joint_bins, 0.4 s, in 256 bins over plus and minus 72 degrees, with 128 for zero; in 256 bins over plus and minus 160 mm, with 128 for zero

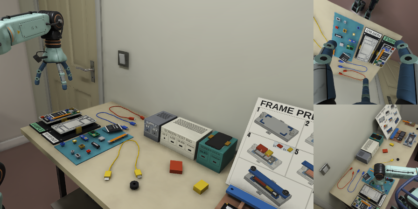R joints -37 -9 79 -7 100 -55, 298 176 285, 0 0 -100, 0 100 0, 142, tips 0 -82 147, 71 41 147, -71 41 147. Torso joints 156. Base. Camera 6 -777 565, 64 68 -37, 74 -67 6

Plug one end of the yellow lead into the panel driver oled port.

128 128 128 128 128 128 255 128 128 128 128 128 128 128 128 128 128 170 99 134
